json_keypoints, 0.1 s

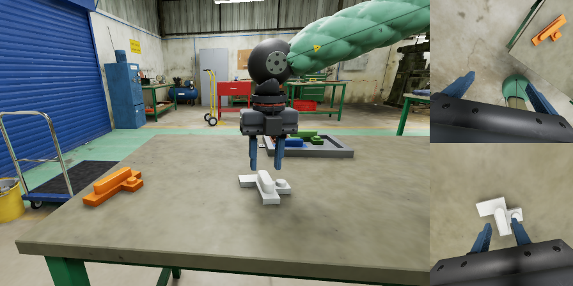R 668 -76 67, 0 0 -100, -24 -97 0, 43. L 611 427 238, 0 0 -100, 0 -100 0, 110. Camera 282 138 262, 92 -24 -32, -26 -97 -3
{"right": {"points": [668.8, -76.2, 186.7, 675.7, -45.5, 66.7, 660.9, -106.6, 66.7]}, "left": {"points": [611.4, 426.8, 358.3, 611.3, 361.6, 238.4, 611.4, 491.6, 238.2]}}

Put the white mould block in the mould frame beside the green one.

{"right": {"points": [668.9, -75.7, 183.5, 675.9, -45.0, 63.5, 660.9, -106.1, 63.5]}, "left": {"points": [611.1, 427.2, 358.3, 611.1, 362.0, 238.4, 611.2, 492.0, 238.2]}}
